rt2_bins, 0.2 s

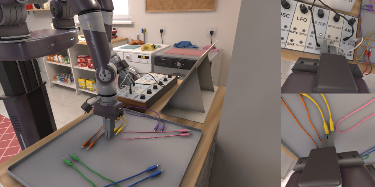R 444 -307 880, -3 -10 -99, 95 -31 1, 2. L 450 47 942, 62 -22 -75, -33 -94 0, 10. Base. Camera 655 -825 1286, -16 89 -42, 99 16 -3

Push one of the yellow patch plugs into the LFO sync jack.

0 126 130 149 128 128 127 255 128 128 123 128 128 128 255 128 128 128
